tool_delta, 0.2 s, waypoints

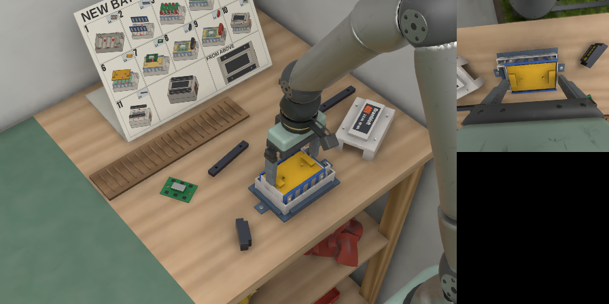R 128 986 831, 0 100 0, -77 0 -64, 106. Base. Camera 1065, 0 75 66, 100 0 0

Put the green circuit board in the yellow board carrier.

R482522487500500500500 B500499500
